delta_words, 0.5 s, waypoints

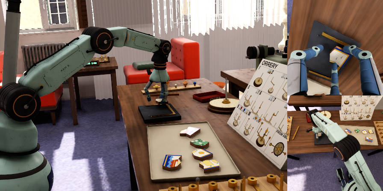R 46 419 1526, -9 99 5, 99 9 7, 59, tips 0 -44 147, 30 15 148, -31 15 149. Base. Camera 1243, -2 25 97, 100 6 0

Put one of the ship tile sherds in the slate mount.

R left 3 down 11 away 1 tipnear 1 cw 1 tipright 1 close 15t500500500i492498498m508498498
